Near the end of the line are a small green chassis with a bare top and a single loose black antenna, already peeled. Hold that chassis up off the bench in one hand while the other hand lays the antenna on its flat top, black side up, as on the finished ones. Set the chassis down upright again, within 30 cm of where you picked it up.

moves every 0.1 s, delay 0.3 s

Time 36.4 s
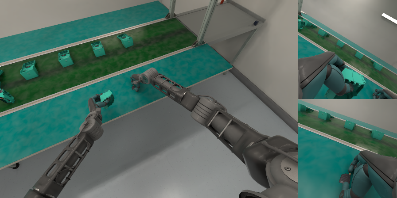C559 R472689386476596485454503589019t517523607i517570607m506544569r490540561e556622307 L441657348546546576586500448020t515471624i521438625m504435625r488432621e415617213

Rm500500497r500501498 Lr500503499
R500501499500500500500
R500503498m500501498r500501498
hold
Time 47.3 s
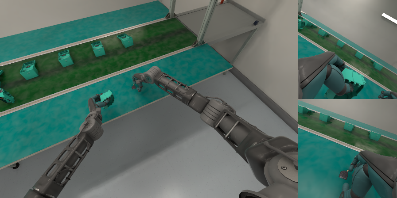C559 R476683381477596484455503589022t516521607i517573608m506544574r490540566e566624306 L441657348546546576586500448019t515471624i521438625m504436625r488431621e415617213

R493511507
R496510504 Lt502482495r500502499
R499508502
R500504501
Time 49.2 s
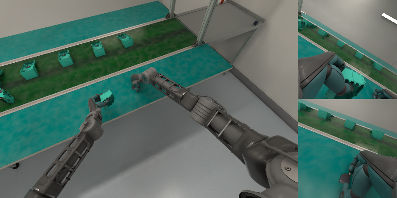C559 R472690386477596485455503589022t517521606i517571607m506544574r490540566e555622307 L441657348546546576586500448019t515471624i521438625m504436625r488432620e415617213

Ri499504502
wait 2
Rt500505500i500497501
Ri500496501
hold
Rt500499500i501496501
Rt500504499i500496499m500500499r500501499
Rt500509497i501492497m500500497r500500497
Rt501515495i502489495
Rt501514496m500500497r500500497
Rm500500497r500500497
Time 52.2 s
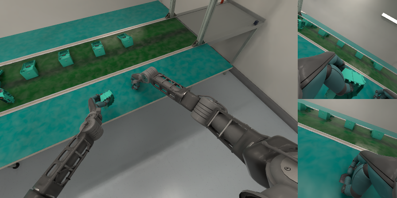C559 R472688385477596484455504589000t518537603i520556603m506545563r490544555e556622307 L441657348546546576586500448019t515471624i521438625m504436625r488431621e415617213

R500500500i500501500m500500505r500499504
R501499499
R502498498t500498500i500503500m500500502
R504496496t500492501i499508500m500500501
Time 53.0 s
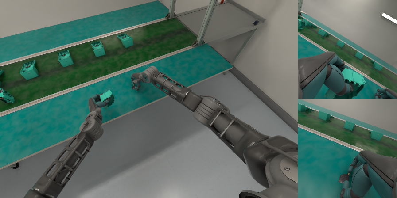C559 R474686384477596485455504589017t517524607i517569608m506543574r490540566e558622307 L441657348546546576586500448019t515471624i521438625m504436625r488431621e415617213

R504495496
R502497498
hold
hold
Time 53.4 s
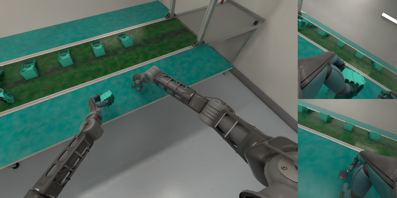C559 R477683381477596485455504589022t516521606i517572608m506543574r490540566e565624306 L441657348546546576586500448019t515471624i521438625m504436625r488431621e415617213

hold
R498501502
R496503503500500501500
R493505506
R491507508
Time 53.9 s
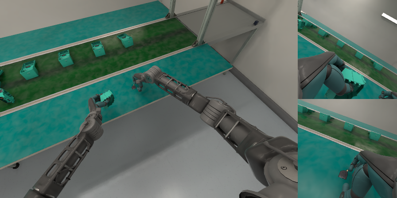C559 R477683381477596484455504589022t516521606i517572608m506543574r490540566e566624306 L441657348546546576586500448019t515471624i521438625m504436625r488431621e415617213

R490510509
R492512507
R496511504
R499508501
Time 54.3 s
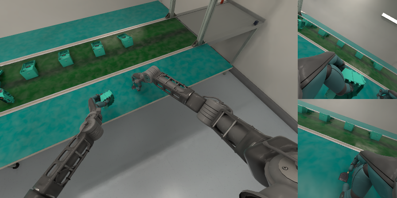C559 R474684383477596484455504589022t516521606i517572608m506543574r490540566e561623306 L441657348546546576586500448019t515471624i521438625m504436625r488431621e415617213

hold
hold
hold
R500501500
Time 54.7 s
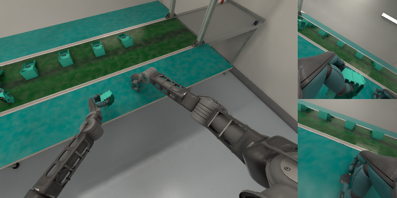C559 R472689385477596484454504589022t516521606i517573608m506543574r490540566e556622307 L441657348546546576586500448019t515471624i521438625m504436625r488431621e415617213

R500503500
R500504500
R500504500
R500505500
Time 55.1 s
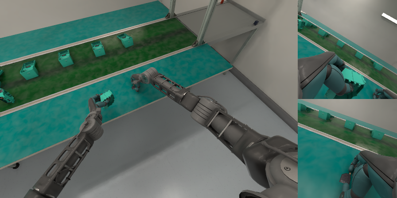C559 R472689385477596484455503589022t516521606i517572607m506543574r490540566e556622307 L441657348546546576586500448019t515471624i521438625m504436625r488431621e415617213

Rt500501500
Ri499502501
Ri499503502
hold
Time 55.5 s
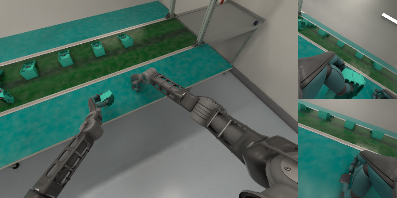C559 R472690386476596485455503589022t517521606i517571607m506543574r490540566e555622307 L441657348546546576586500448019t515471624i521438625m504436625r488431621e415617213

Rt500500501i499504502
hold
Ri499505502
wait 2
Rt500505500i500497501
R501504499i500496501
hold
R501504498t499500500i501496501
Rt500504499i501496499m500500499
Rt500509497i501492497m500500497r500500497
Rt501514495i502489495
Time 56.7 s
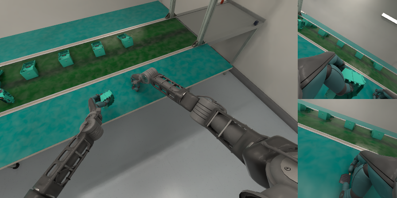C559 R472689386476596485455503589019t517522607i517570607m506543574r490540566e555622307 L441657348546546576586500448019t515471624i521438625m504436625r488431621e415617213

Rm500500497r500500497
R500505498t501514496i502487495m500500497r500500497
Rm500500497
Rm500500497r500500497
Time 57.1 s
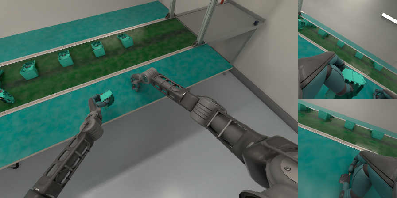C559 R472689386476596485455503589019t518523606i518570607m506543571r490540563e555622307 L441657348546546576586500448019t515471624i521438625m504436625r488431621e415617213

hold
Rm500500497r500501497
hold
hold
R500502499m500501497r500501498
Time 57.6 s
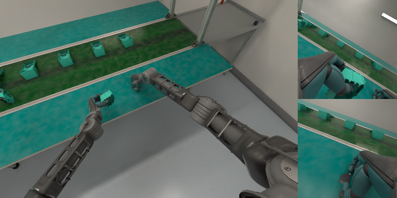C559 R472689386476596485454503589019t517523607i517570607m506544567r490540559e555622307 L441657348546546576586500448019t515471624i521438625m504436625r488431621e415617213

R500503498
R500502498
Rm500501499r500502499
R500501498
R500499498
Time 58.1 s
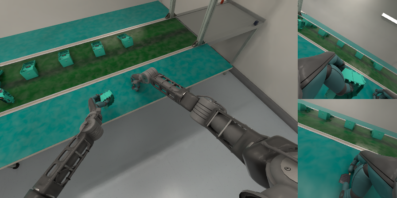C559 R472689386477596484454503589020t517523607i517570607m506544564r490542556e555622307 L441657348546546576586500448019t515471624i521438625m504436625r488431621e415617213

R500498498
R500496498t501510496i502490496
R500493500t500505499i500496500
R500491501t499493504i498508505m500498512r500497511
R500494501i498508505
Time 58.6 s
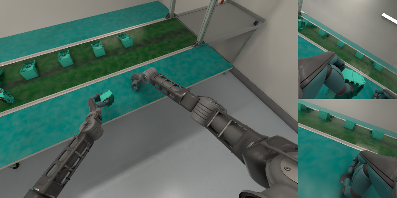C559 R472689385477596484454503589003t518534603i519558603m506545563r490543555e556622307 L441657348546546576586500448019t515471624i521438625m504436625r488431621e415617213

Ri499508504
Rt500497501m500500502
R500500499t500491500i499508500m500501501
R502498498i499508500
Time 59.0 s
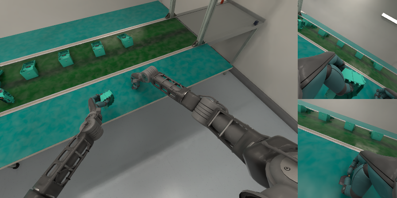C559 R472686385477596484455503589007t517531606i518563607m506543573r490540565e557622307 L441657348546546576586500448019t515471624i521438625m504436625r488431621e415617213

R506496495
R509494492t499497500
R510493490
R508494492
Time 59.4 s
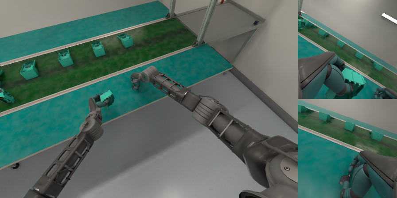C559 R472686385477596484455503589018t517524606i517570608m506544574r490540566e558622307 L441657348546546576586500448019t515471624i521438625m504436625r488431621e415617213

R505495495
R502498498
hold
hold
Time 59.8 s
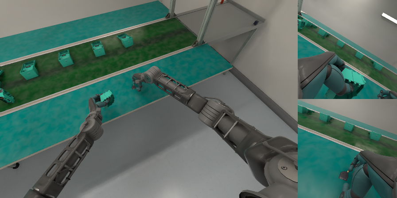C559 R476683381477596485455503589022t516521606i517572608m506544575r490540566e565624305 L441657348546546576586500448019t515471624i521438625m504436625r488431621e415617213

hold
R499501501
R497502503
R493504506
R490506509
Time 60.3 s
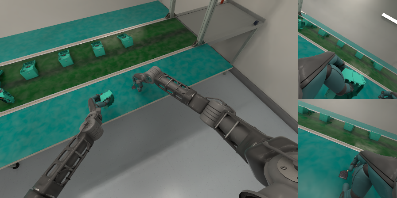C559 R477683381477596484455503589022t516521606i517572608m506544575r490540566e566624305 L441657348546546576586500448019t515471624i521438625m504436625r488431621e415617213

R491510509500500499500
R493512507
R496511504
R498507502
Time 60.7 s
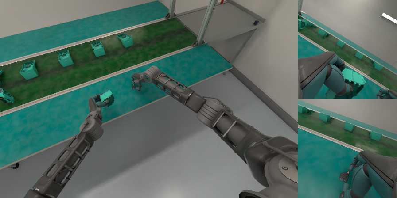C559 R474685384477596484455504589022t516521606i517572608m506544575r490540566e559623307 L441657348546546576586500448019t515471624i521438625m504436625r488431621e415617213

R500503501
hold
hold
R500501500
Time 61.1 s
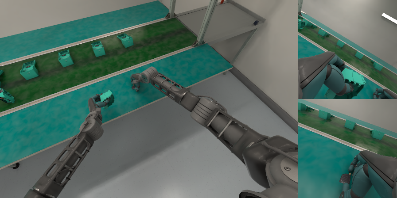C559 R472689385478596484454504589022t516521606i517572608m506544575r490540566e555622307 L441657348546546576586500448019t515471624i521438625m504436625r488431621e415617213

R500503500
R500504500
R500504500
R501505499
Ri499502501
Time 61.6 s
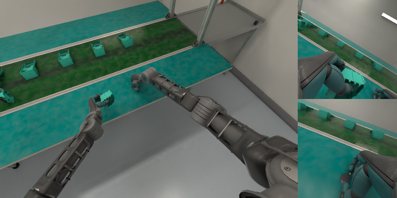C559 R472689385477596484455504589022t516521606i517572608m506544575r490540566e555622307 L441657348546546576586500448019t515471624i521438625m504436625r488431621e415617213

hold
R501505499
Ri499503501
Ri499503502
hold
Ri499504502
Rt501501501
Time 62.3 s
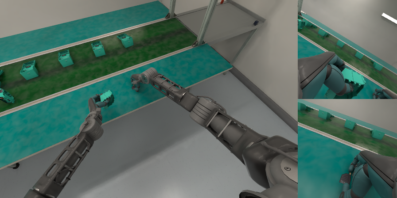C559 R472690386477596485455503589022t517521606i517571607m506544575r490540566e555622306 L441657348546546576586500448019t515471624i521438625m504436625r488431621e415617213

hold
Ri499505503
Rt500505500i500497501
R501504498i500496501
Rt500505500
Rt500499500i500500501
R501505498t500504499i501496499m500500498r500500499
Rt500509497i501491497m500500497r500500497
Rt501513496i502488496m500500497
R501505498m500500497r500500497
Rt501514496m500500497r500500497
Rm500500497
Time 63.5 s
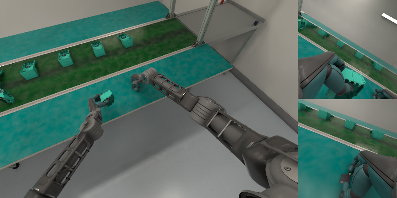C559 R472690386477596485455503589020t517522606i517570607m506544573r490541564e555622306 L441657348546546576586500448019t515471624i521438625m504436625r488431621e415617213

Rm500500497r500500497
hold
Rm500500497r500501497
Li499513495m501508496r500501500
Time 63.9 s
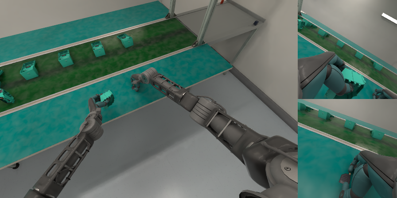C559 R472689386477596485455503589020t518522607i517570607m506544568r490541560e555622306 L441657348546546576586500448019t515471624i521438625m504436625r488431621e415617213

Rm500500497r500501497
hold
Rm500501497r500501498
R500501499500500500500
R500503498
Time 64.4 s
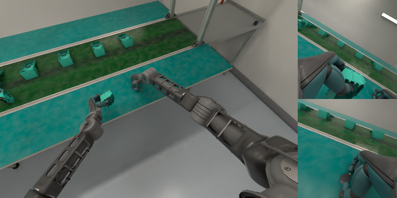C559 R472689386477596485455503589020t518522607i517570607m506544565r490542558e555622306 L441657348546546576586500448019t515471624i520438625m505436625r488431621e415617213

hold
R501503498t500512496r500501500 Lm500507498
R501502498t501513495i502488495
R501501498
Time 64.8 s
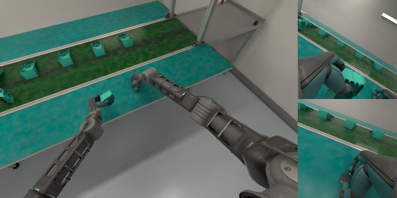C559 R472689386477596485455503589020t517523607i517570608m506545563r490543556e555622306 L441657348546546576586500448019t515471624i520438625m505436625r488432621e415617213

R500499498
R500497498t500510497i501490496
R500494500t500505500i500496500
R500493501t499493504i498506505m500498512r500497510
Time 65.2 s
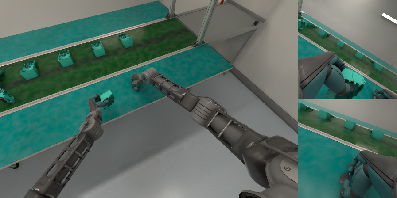C559 R472689385477596485455503589007t518532604i519561604m506545563r490543556e555622306 L441657348546546576586500448019t515471624i520438625m505436625r488431621e415617213

Rt499492504i498508505
hold
Rm500500502
R501499499m500501501r500500501
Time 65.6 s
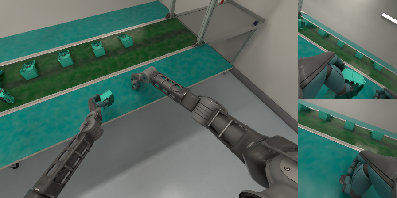C559 R472687385477596485455503589005t517532605i518562607m507543571r490541563e556622307 L441657348546546576586500448019t515471624i520438625m505436625r488431621e415617213

R502498498t500497500i500502500
R504496496t499491501i499508500
R506494494
R507492493
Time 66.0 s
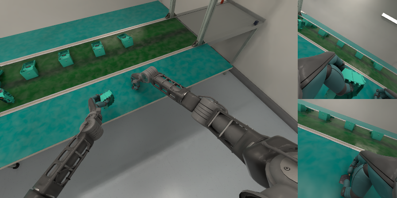C559 R473687385477596485455503589010t517529606i517565608m507543574r490540566e557623306 L441657348546546576586500448019t515471624i520438625m505436625r488431621e415617213

R508492493t500498499
R507494494
R504496495
R502498497
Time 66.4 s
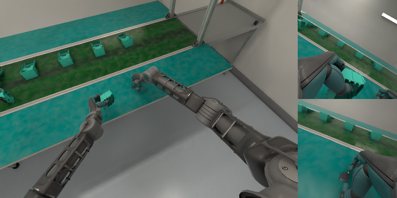C559 R475684383477596485455503589022t516521607i517572608m507544575r490540566e561624306 L441657348546546576586500448019t515471624i520438625m505436625r488431621e415617213

hold
hold
R499500501
R497501503499500501500
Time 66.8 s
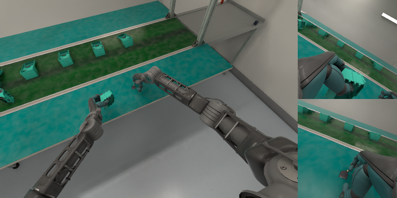C559 R477683381477596485455503589022t517521606i517572608m507544575r490540566e565625305 L441657348546546576586500448019t515471624i520438625m505436625r488431621e415617213

R495503505
R494504507499500502500
R493506508499500503500
R492508509499500503500
R493509507
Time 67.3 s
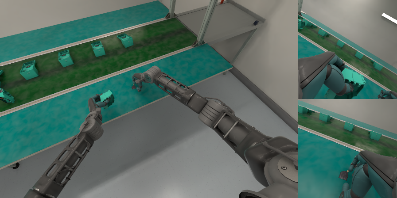C559 R475684382476596484455504589022t517521606i517572608m507544575r490540566e562624306 L441657348546546576586500448019t515471624i520438625m505436625r488431621e415617213

R496509505
R498508502
R500506501
R500503500
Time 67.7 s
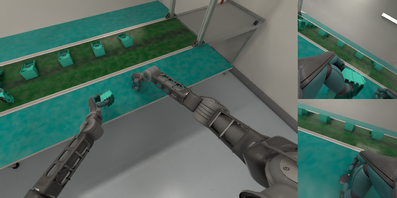C559 R472686385473595482454504589022t517521606i517572608m507544575r490540566e557623306 L441657348546546576586500448019t515471624i520438625m505436625r488431621e415617213

hold
hold
hold
R500501500
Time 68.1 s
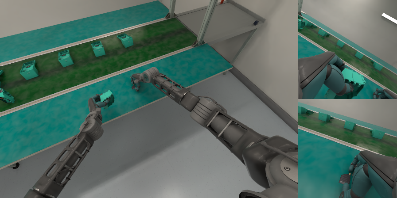C559 R472689386473595482454504589022t517521606i517572608m507544575r490540566e555622306 L441657348546546576586500448019t515471624i520438625m505436625r488431621e415617213

R500502500
R500503500
R500504500
R500505500
R500505499
R501505499499500500500i500502501
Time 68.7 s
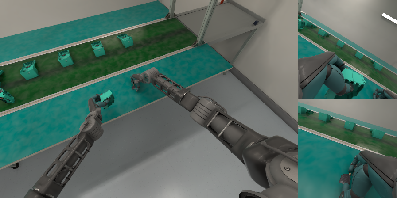C559 R472689386473595483454503589022t517521606i517572607m507544575r490540566e555622306 L441657348546546576586500448019t515471624i520438625m505436625r488431621e415617213

hold
Ri499503502
Rt499501501i499504502
hold
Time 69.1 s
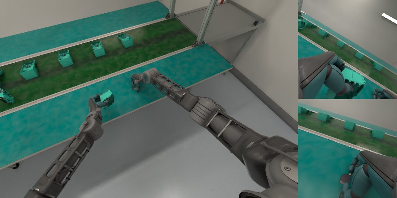C559 R472690386473595483454503589022t517521606i517571606m507544575r490540566e554622306 L441657348546546576586500448019t515471624i520438625m505436625r488431621e415617213

hold
Ri500497501
R501504499
Ri500496501
Ri501496501
Rt500501500i500500501
Rt500506499i500496499m500500498r500500499
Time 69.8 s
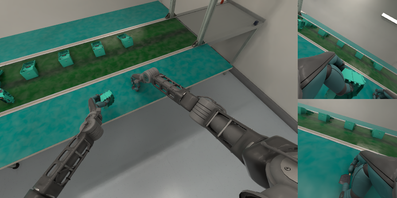C559 R472689386473595482454503589021t517521607i517569607m507544575r490540566e554622306 L441657348546546576586500448019t515471624i520438625m505436625r488431621e415617213

Rt500511497i501492497m500500497r500500497
Rt501514496i502489495m500500497
Ri502488495m500500497r500500497
R500505498t501514495i502487495m500500497r500500497
Rm500500497
R500504498m500500497r500500497
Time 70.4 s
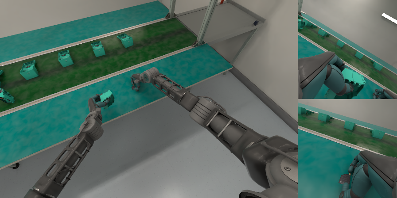C559 R472689386473595482454503589020t517522607i517569607m507544572r490540563e554622306 L441657348546546576586500448019t515471624i520438625m505436625r488431621e415617213

hold
Rt500514495m500500497r500501497
hold
Rm500500497r500501498
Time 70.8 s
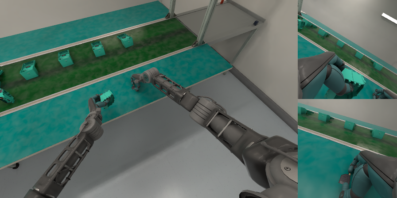C559 R472689386473595482454503589020t517522607i517569608m507544568r490540560e555622306 L441657348546546576586500448019t515471624i520438625m505436625r488431621e415617213

hold
R500501499500500500500m500501498r500501498 Lt501482495i500512496m499507497
R500502499
hold
R500502498t500512496i502488495m500500499r500501500
R500501498t500514495i502487494
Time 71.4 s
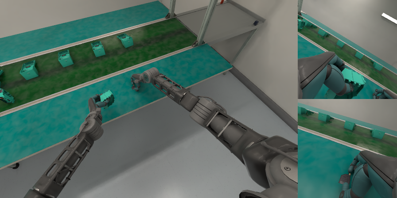C559 R472689386473595482454503589020t517522607i517569608m507544564r490542557e555622306 L441657348546546576586500448019t515471624i520438625m504436625r488432621e415617213

R500500499
R500498499
R500496499
R500494499t502510497i502491497
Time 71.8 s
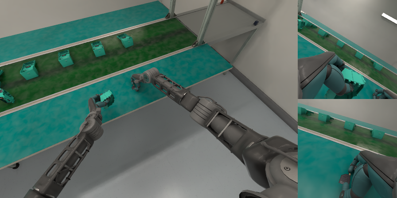C559 R472689386472595483454503589020t517522607i517569608m507545563r490543556e555622306 L441657348546546576586500448019t515471624i520438625m503436625r488432621e415617213

R500492500t501505500i500496501
R500492500t500494504i498508506m500499512r500497510
Ri498509505
hold
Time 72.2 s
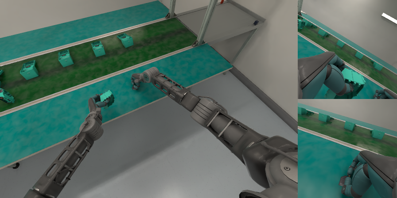C559 R472688386473595482454503589000t517536603i519556602m507545563r490543556e556622306 L441657348546546576586500448019t515471624i520438625m503436625r488432621e415617213

R500500500t500496501i500504501m500500502
R501499499t499490501i499509500m499500500
R503497497t499491500
R507495494
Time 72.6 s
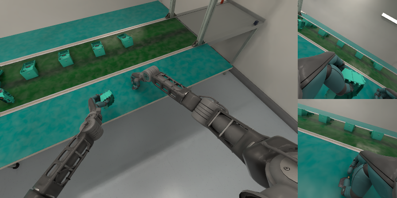C559 R472686385473595482454503589008t517531606i518564608m507543574r490540565e557622307 L441657348546546576586500448019t515471624i520438625m503436625r488432621e415617213

R510493491500500499500
R510494491
R507495493
R503497496
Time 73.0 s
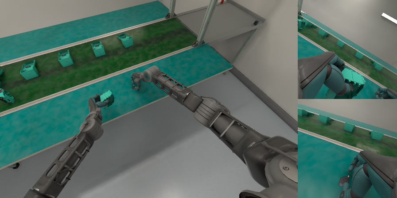C559 R473685384473595483454503589021t516522607i517572608m506543574r490540566e560623306 L441657348546546576586500448019t515471624i520438625m503436625r488432621e415617213

hold
R500500500
hold
hold
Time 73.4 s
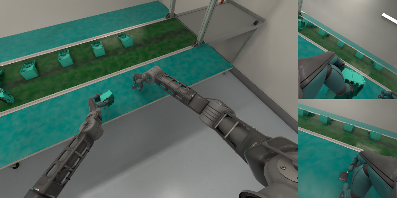C559 R476683381473595483455504589022t516521607i517573608m506543574r490540566e565625305 L441657348546546576586500448019t515471624i520438625m503436625r488432621e415617213

R499501501
R497502502501500499500
R494504504501499499500
R492507507501498498500
R492509507502498498500
